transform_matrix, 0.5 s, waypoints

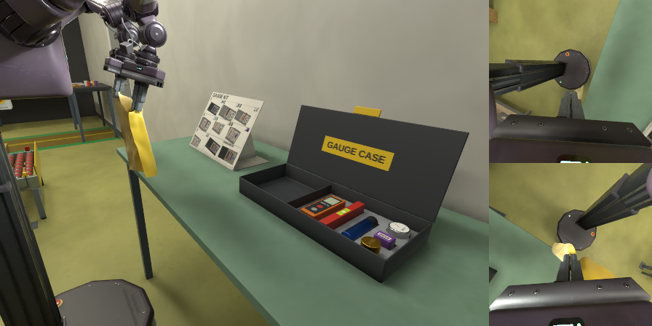R 286 -124 1103, -33 0 -94, -63 75 22, 2. L 283 127 1112, -33 0 -94, 93 17 -33, 1. Base. Camera 84 -957 1229, 54 76 -36, 81 -58 1
right matrix: -0.708 -0.626 -0.328 0.286 -0.663 0.749 0.001 -0.124 0.245 0.218 -0.945 1.103; gripper: 0.002
left matrix: -0.165 0.928 -0.333 0.283 0.985 0.174 -0.004 0.127 0.054 -0.328 -0.943 1.112; gripper: 0.001
base: 0.000 0.000 0.000

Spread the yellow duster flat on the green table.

right matrix: -0.859 -0.404 -0.313 0.290 -0.426 0.905 0.000 -0.132 0.284 0.134 -0.950 1.081; gripper: 0.000
left matrix: -0.166 0.936 -0.312 0.288 0.985 0.175 0.001 0.138 0.056 -0.307 -0.950 1.081; gripper: 0.000
